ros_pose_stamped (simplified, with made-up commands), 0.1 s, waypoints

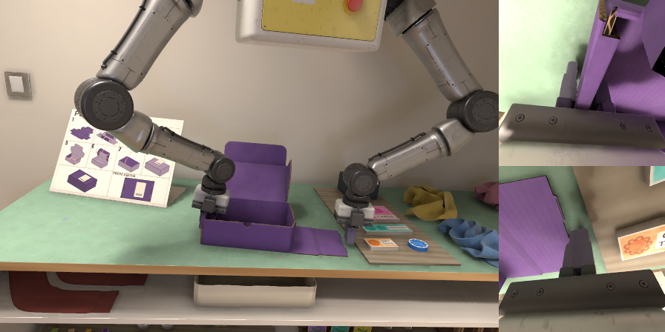R -49 -182 22, -1 0 -100, -30 -95 0, 0. L 70 203 25, 4 13 -99, -29 -95 -14, 15. Base. Camera -795 321 466, 92 -25 -29, -24 -97 7
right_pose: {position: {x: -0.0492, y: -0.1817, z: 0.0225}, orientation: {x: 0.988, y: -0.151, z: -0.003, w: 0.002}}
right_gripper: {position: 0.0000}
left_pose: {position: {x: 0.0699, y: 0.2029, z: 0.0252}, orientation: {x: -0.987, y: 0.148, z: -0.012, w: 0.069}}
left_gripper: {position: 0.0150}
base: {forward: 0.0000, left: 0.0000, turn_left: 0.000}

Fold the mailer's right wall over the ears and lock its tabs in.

right_pose: {position: {x: -0.0482, y: -0.1793, z: 0.0114}, orientation: {x: 0.989, y: -0.148, z: -0.002, w: 0.002}}
left_pose: {position: {x: 0.0726, y: 0.2098, z: 0.0222}, orientation: {x: -0.984, y: 0.153, z: -0.014, w: 0.086}}
left_gripper: {position: 0.0069}
base: {forward: -0.0002, left: -0.0004, turn_left: 0.000}
